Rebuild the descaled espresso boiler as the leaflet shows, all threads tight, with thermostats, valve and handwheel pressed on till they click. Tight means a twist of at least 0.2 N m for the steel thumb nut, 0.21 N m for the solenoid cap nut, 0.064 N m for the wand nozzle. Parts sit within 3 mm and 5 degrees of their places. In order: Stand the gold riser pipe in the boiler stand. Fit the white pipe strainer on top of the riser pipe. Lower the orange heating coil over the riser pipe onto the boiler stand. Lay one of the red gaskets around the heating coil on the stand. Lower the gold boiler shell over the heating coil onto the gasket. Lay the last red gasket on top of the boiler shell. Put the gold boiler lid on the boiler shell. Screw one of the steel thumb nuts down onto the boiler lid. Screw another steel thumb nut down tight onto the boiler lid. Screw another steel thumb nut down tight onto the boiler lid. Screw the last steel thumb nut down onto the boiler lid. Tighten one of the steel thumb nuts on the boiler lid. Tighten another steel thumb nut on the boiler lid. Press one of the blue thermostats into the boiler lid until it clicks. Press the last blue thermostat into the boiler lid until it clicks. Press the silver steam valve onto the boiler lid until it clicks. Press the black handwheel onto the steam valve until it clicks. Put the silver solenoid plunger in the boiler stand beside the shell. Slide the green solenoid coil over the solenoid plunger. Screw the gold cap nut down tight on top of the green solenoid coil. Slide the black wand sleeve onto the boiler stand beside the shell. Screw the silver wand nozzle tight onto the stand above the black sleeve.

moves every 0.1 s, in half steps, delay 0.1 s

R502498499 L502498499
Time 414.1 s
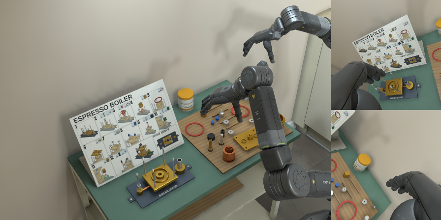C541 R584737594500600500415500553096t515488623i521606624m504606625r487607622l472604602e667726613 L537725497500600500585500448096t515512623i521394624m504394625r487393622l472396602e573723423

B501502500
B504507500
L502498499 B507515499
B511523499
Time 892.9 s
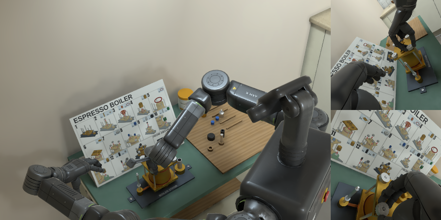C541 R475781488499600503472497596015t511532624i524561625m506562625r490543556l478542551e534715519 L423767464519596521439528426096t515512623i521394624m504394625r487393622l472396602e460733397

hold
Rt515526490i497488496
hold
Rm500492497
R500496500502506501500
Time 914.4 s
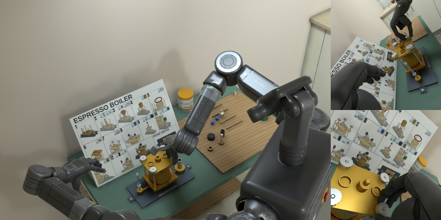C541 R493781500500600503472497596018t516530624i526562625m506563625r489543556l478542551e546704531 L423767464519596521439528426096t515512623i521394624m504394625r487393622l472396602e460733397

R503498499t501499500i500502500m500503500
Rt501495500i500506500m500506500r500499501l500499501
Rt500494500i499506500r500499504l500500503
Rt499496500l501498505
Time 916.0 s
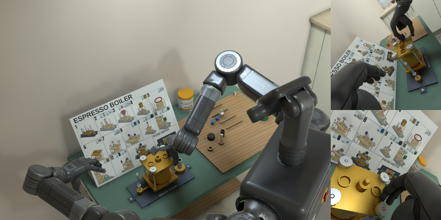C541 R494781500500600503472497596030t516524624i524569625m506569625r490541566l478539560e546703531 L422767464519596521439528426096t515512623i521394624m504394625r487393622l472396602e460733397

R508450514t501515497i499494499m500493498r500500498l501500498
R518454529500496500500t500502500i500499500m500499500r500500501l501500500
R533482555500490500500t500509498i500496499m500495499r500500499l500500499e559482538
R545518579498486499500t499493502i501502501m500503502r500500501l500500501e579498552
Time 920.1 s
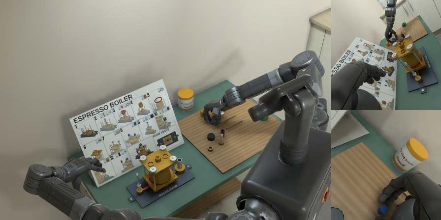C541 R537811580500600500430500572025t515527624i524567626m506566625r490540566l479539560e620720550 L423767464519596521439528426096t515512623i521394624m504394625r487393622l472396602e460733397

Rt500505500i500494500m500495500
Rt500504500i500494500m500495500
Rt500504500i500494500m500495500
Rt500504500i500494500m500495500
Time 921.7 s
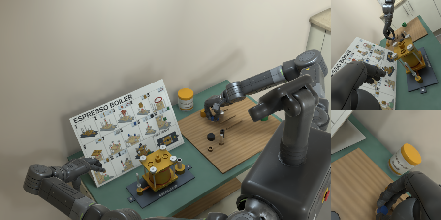C541 R537805579500600500430500572009t515533624i524555625m506559626r490541561l479540555e623718549 L423767464519596521439528426096t515512623i521394624m504394625r487393622l472396602e460733397

R494482490
R485468478
R465458452500498500500
R449458432500496500500
R436458418500494500500
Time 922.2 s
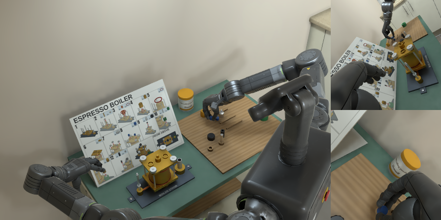C541 R534800575500600500430500571009t515533624i524555625m506559626r490541561l479540555e622718549 L423767464519596521439528426096t515512623i521394624m504394625r487393622l472396602e460732397

R433458411500494500500t500507498m500496498r500500499l500500499
R431458410500494500500r500500498e436484512
R433456411501496498500t501507498e430480511
R433456411501496498500r500501499l500501499e418482506
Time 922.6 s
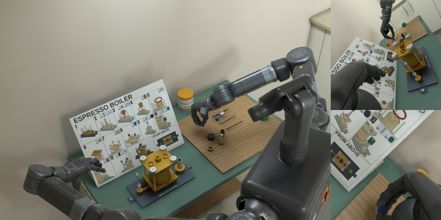C541 R520792558500600500427500568009t515533624i524555625m507559626r490541561l479540555e612716552 L423767464519596521439528426096t515512623i521394624m504394625r487393622l472396602e460733397

R433458411500494500500r500501499e420482503
R433458411500494500500e410478497
R433458411500494500500
R435458412500494500500
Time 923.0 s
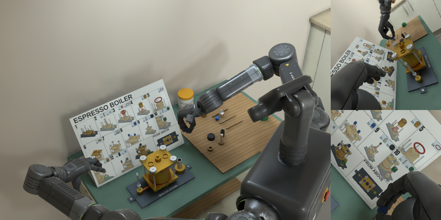C541 R506784540501600501425500566009t516534624i524555625m507559626r490542559l478541554e595712552 L423767464519596521439528426096t515512623i521394624m504394625r487393622l472396602e460733397

R433458411500494500500
R434458414500496500500e405476473
R434458414500496500500e406474467
R435456412500494500500e405474457
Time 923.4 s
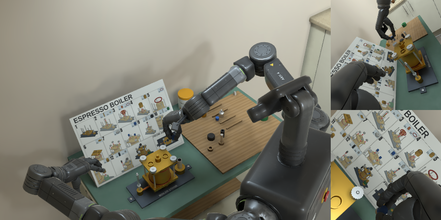C541 R492776522501600501422500563009t516534624i524555625m507559626r490542559l478541554e576708548 L423767464519596521439528426096t515512623i521394624m504394625r487393622l472396602e460733397

R433458411501494498500e406476451
R432460413502494501500e412478448
R439474417500494500500e420492447
R457510441e439510458
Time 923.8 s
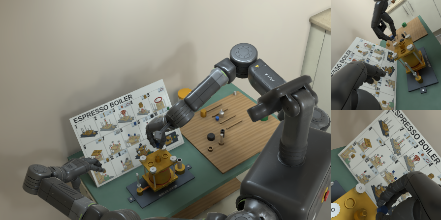C541 R478767504501600502420500560009t516534624i524555625m507559626r490542559l478541554e557702539 L422767464519596521439528426096t515512623i521394624m504394625r487393622l472396602e460732397

R478544469
R494552490
R501536498
R503518502
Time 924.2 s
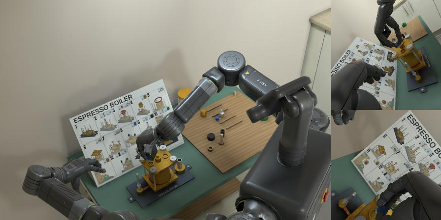C541 R471773496502600501419501559009t516534624i524555625m507559626r490542559l478541554e548706533 L422767464519596521439528426096t515512623i521394624m504394625r487393622l472396602e460733397

R504514500
hold
hold
hold
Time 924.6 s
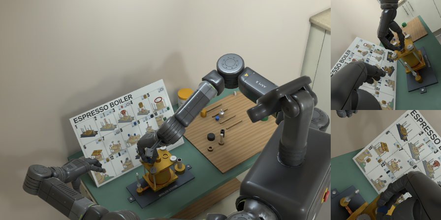C541 R472777496501600501419500559009t516534624i524555625m507559626r490542559l478541554e548708533 L423767464519596521439528426096t515512623i521394624m504394625r487393622l472396602e460733397

hold
hold
R503498502
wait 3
R503502502503500499500
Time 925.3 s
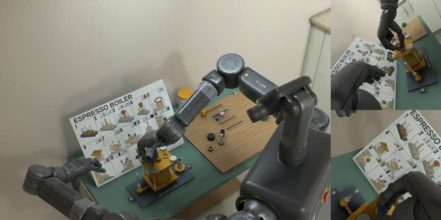C541 R472777496501600501419500559009t516534624i524555625m507559626r490542559l478541554e548708534 L422767464519596521439528426096t515512623i521394624m504394625r487393622l472396602e460733397

R503504502504500500500
R503506502
R502506501
R502508501
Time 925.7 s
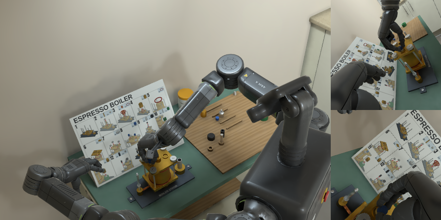C541 R472778496501600503419499559009t516534624i524555625m507559626r490542559l478541554e548709533 L422767464519596521439528426096t515512623i521394624m504394625r487393622l472396602e460733397

R503506499
hold
hold
hold
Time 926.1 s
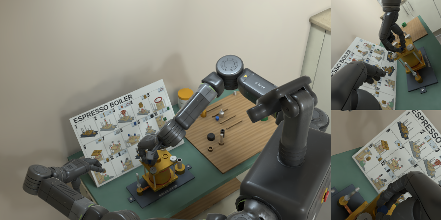C541 R472779496501600503419499559009t516534624i524555625m507559626r490542559l478541554e547710533 L422767464519596521439528426096t515512623i521394624m504394625r487393622l472396602e460733397

Rt500503500i499499500m500497499
Rt500499500i500499500m500499500
Ri500501500m500501500
Rt500499500i500502500m500502500
R502500501t500498500i500503500m500503500
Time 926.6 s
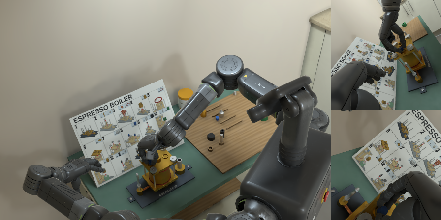C541 R472779496501600503419499559011t515532625i524555626m507559626r490542559l478541554e547710533 L422767464519596521439528426096t515512623i521394624m504394625r487393622l472396602e460733397

Ri500503500m500503500
Ri500503500m500503500
Rt500500499i500504500m500501500r500500502l500499502
Rt500501500l500498503
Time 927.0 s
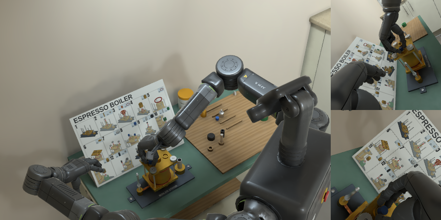C541 R472780497502600503419499559016t515530625i524559626m507562626r490542559l478541554e547710533 L422767464519596521439528426096t515512623i521394624m504394625r487393622l472396602e460733397

hold
R503492499i500501500r500500502l501500502
R503484499
R504478500500500504500r500499503
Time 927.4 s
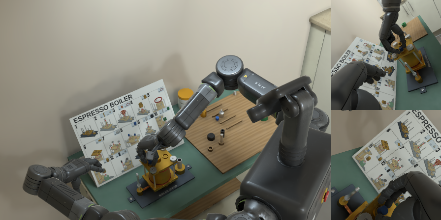C541 R472779496501600503419499559017t515531625i524562626m507563626r490542562l478539557e547710533 L422767464519596521439528426096t515512623i521394624m504394625r487393622l472396602e460733397

R507478499500500512500l500500501e509488505
R507484499500500512500r500499502l500500501
R504490500l500500501
R502496501r500500501l500500501
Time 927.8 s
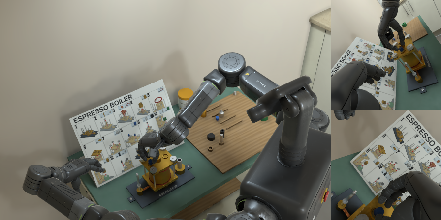C541 R472776496496600503419495558017t515531625i524562626m507563626r490541564l479540558e549707534 L422767464519596521439528426096t515512623i521394624m504394625r487393622l472396602e460733397

Rr500500501
Rl500499501
Rt500504500i500496500m500496500
Rt500506500i500494500m500494500
hold
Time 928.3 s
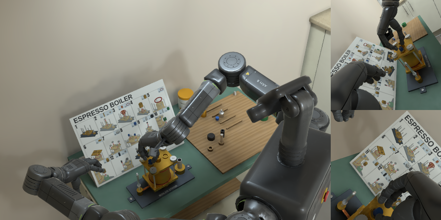C541 R472775496495600503419494559015t515532625i524561626m507562626r490540566l478539559e549707534 L422767464519596521439528426096t515512623i521394624m504394625r487393622l472396602e460733397

Rt501511497i499494498m499494497r500500499l501500499
Rt500502500i499499500m500499500r500500501l501500500
hold
Rm500501501r500500501
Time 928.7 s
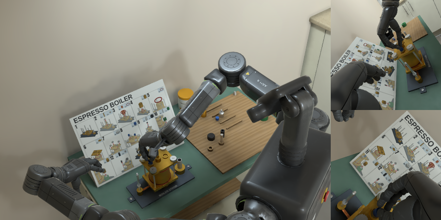C541 R472775496495600503419494559000t516541623i524555625m506555624r490540565l479539559e549707534 L422767464519596521439528426096t515512623i521394624m504394625r487393622l472396602e460733397

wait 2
R503504502
R503512502
R503520502502500501500
R503524499
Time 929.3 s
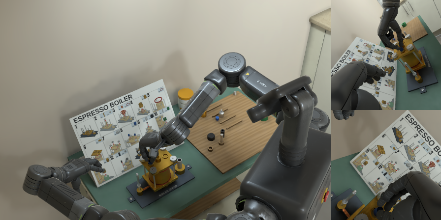C541 R472777497495600503419494559003t515538625i523556626m506556625r490540566l479539560e549708535 L422767464519596521439528426096t515512623i521394624m504394625r487393622l472396602e460733397

R505532499
R504538500m500502502
R504538500
R504538500498500496500m501503503
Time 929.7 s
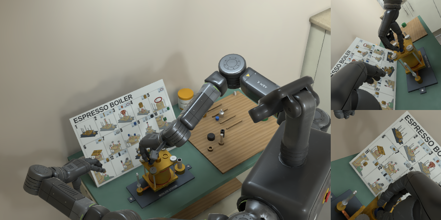C541 R472777497493600505419492558003t515537625i523556626m506554623r490540566l479539560e549709534 L423767463519596521439528426096t515512623i521394624m504394625r487393622l472396602e460733397

hold
Rm501504504
hold
R504530500t499494499i500506500m501511504
R504516500t499491499i500507500m501514504
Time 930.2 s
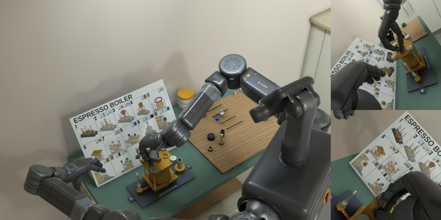C541 R472777497493600505419492558003t515537625i523556626m506554623r490540566l479539560e549710534 L423767463519596521439528426096t515512623i521394624m504394625r487393622l472396602e460733397

R504502500t499490499m501515504
R504488500t499491501m501516506e501484498
R504482500t500499501m500516506e501486498
R504484498t501502501m499499499
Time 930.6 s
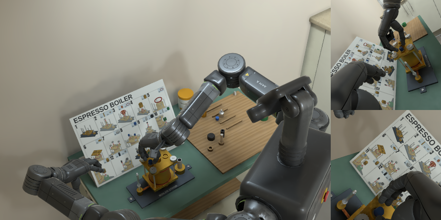C541 R472777497495600504419494558024t514528624i523563626m507569628r490540566l479539560e549709535 L422768464519596521439528426096t515512623i521394624m504394625r487393622l472396602e460733397

Rm499493497
Rm500492497
Rt500501500m500496499
R502496501t500497500i500503500m500502500
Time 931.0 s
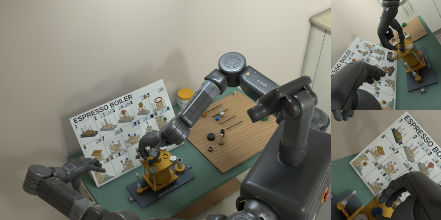C541 R472775497495600504419494558019t515530624i523563626m506564625r490540566l479539560e549708535 L422767464519596521439528426096t515512623i521394624m504394625r487393622l472396602e460733397

R505480503i500504500
R512464511500498500500m500503500
R530462536500496500500
R550476561498494499500e570482542
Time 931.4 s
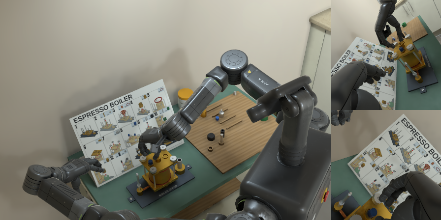C541 R473771498495600504418494558025t515527624i523567626m506566625r490540566l479539560e551706536 L422767464519596521439528426096t515512623i521394624m504394625r487393622l472396602e460733397

R565500580498492499500
R569522585499490497500
R571538586499490497500
R567538584501490498500e599524536
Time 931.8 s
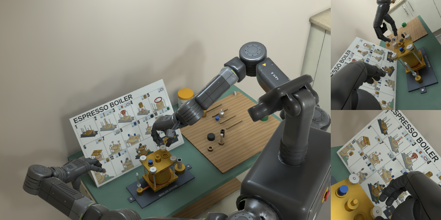C541 R486772514496600503415495553025t515527624i523567626m506567625r490540566l479539560e569705545 L423767464519596521439528426096t515512623i521394624m504394625r487393622l472396602e460732397

R570538583498490499500e606518528
R569538585498490499500e604518520 Le500502500
R568536582500492500500e600514513
R569542585501492498500
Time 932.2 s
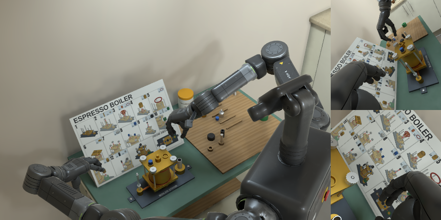C541 R500781532497600502412496547025t515527624i523567626m506567625r490540566l479539560e590709552 L423767464519596521439528426096t515512623i521394624m504394625r487393622l472396602e460732397

R567534584499490497500
R567538584499490497500
R567538584499490497500
R568536582501490498500
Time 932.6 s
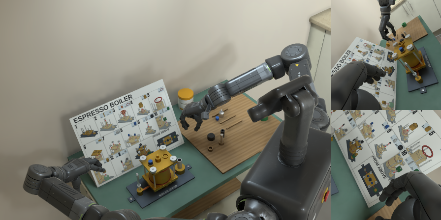C541 R514789550498600501409498540025t515527624i523567626m506567625r490540566l479539560e609713552 L423767464519596521439528426096t515512623i521394624m504394625r487393622l472396602e460733397

R568538582500492500500
R567538584500492500500
R569538585499490497500
R565534583499490497500
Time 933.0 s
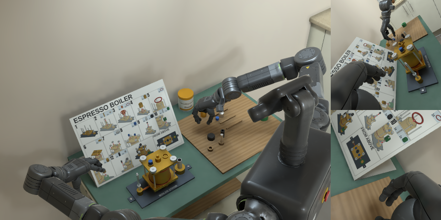C541 R528797567499600500406499535025t515527624i523567626m506567625r490540566l479539560e621716550 L423767464519596521439528426096t515512623i521394624m504394625r487393622l472396602e460733397

R564534578501490498500
R559532570500490500500
R546522553
R529514535500496500500
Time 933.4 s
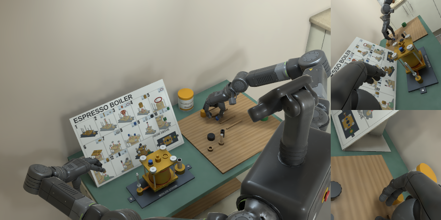C541 R541805583500600500404500529025t515527624i523567626m506567625r490540566l479539560e626718548 L423767464519596521439528426096t515512623i521394624m504394625r487393622l472396602e460733397

R513504514
hold
hold
hold
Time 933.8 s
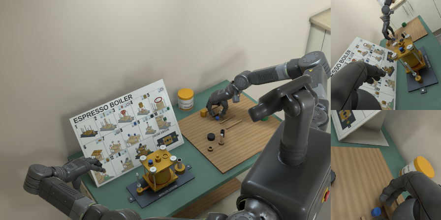C541 R543806587500600500404500528025t515527624i523567626m506567625r490540566l479539560e626720548 L423767464519596521439528426096t515512623i521394624m504394625r487393622l472396602e460733397

R501498498
hold
hold
R500508496
R501518494503498499500
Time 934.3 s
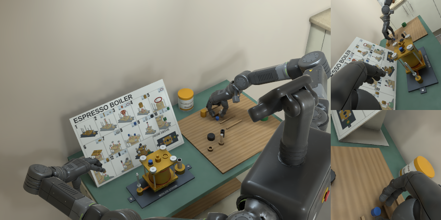C541 R544806587500600500404500528025t515527624i523567626m506567625r490540566l479539560e626720548 L423767464519596521439528426096t515512623i521394624m504394625r487393622l472396602e460733397

R503524495
R502522497501500498500
R501512498
hold
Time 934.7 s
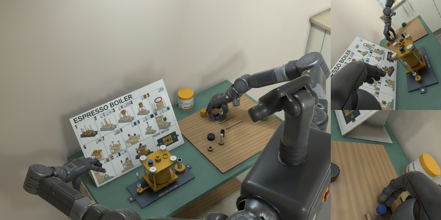C541 R544811586500600500404500527025t515527624i523567626m506567625r490540566l479539560e624721549 L423767464519596521439528426096t515512623i521394624m504394625r487393622l472396602e460733397

hold
hold
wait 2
R499496495
hold
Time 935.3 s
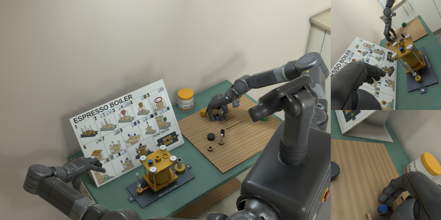C541 R544812586501600500404501527025t515527624i523567626m506567625r490540566l479539560e624721549 L423767464519596521439528426096t515512623i521394624m504394625r487393622l472396602e460733397

hold
hold
Rt500506500i500494500m500495500
hold
Rt500506500i500494500m500495500
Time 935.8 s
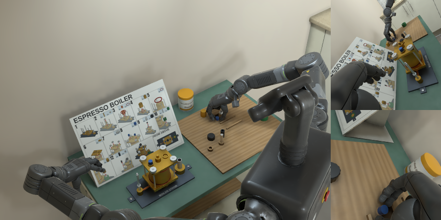C541 R544812586501600500404500527020t515530625i523564626m506564625r490540566l479539560e624721549 L423767464519596521439528426096t515512623i521394624m504394625r487393622l472396602e460733397

Rt500505500i500493500m500495500
Rt500504500i500494500m500495500
R499496497t500501500i500493500m500499500
Rt500503499i500497499m500498499
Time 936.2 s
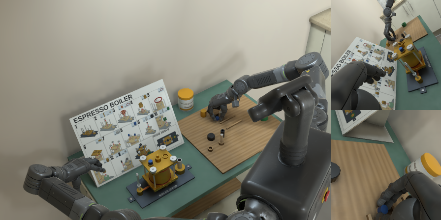C541 R544812586501600500404500527010t515533625i524557626m506560626r490540566l479539560e624721549 L423767464519596521439528426096t515512623i521394624m504394625r487393622l472396602e460733397

Rt501508497i499497498m500497498r500500498l500501498
R501492498t501507498i500499499r500500497l500500498
R501480498l500500497
R499468497t501505499i500497499r500500497l500500498
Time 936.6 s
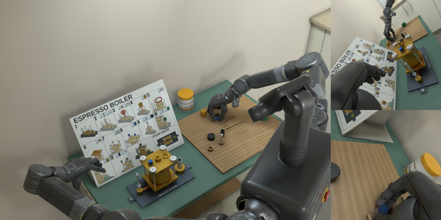C541 R544811586501600500404501527009t515535624i524557626m506560625r490540564l479539558e624721549 L423767464519596521439528426096t515512623i521394624m504394625r487393622l472396602e460733397

R499466497i499497499l500501498
R502474497
R501484498r500501498
hold
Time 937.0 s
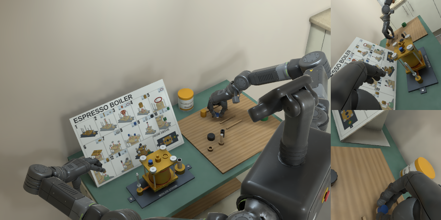C541 R544806586501600501404500527009t515534625i524556626m506560625r490540562l479540556e626720548 L423767464519596521439528426096t515512623i521394624m504394625r487393622l472396602e460733397

hold
hold
R489490482500506500500
R478484467500510500500
R465478448500516500500
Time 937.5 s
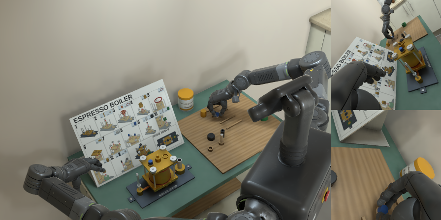C541 R543805585501600500404501528009t515534625i524556626m506560625r490541561l479540555e627719548 L423767464519596521439528426096t515512623i521394624m504394625r487393622l472396602e460733397

R459474438500520500500
R450468426500526500500
R443464419500530500500
R437460413500532500500t501506498l500500499e458490513
